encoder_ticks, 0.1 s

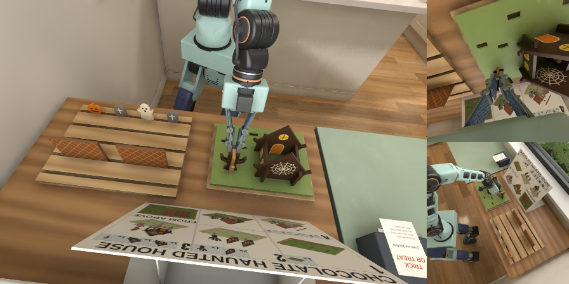R joints -21 18 18 119 -24 26 36, 447 274 74, 32 12 -94, -36 93 0, 7. Torso joints 328. Camera 772 340 545, -54 -21 -81, -45 89 7
1814,2254,2250,3403,1769,2349,2459,7,328

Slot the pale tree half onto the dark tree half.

1814,2254,2250,3403,1769,2349,2460,29,328
